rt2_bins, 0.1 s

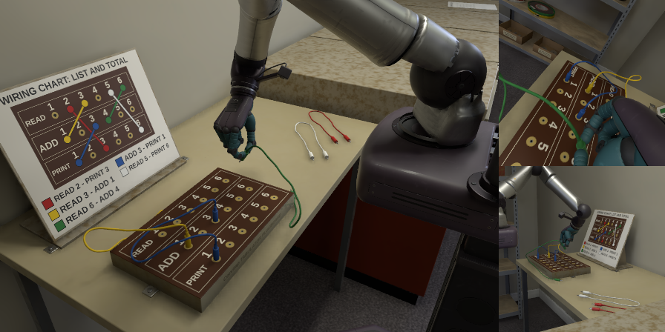R 427 56 146, -22 1 -98, 4 100 0, 1, tips 18 36 106, 18 58 108, 6 45 63, -10 43 56, -22 42 50. Base. Camera 4 734 612, 44 -73 -52, -85 -52 0

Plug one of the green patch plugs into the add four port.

0 129 132 125 130 135 113 255 128 128 128 128 128 128 128 128 128 128 128 128 128 128 128 128 128 128
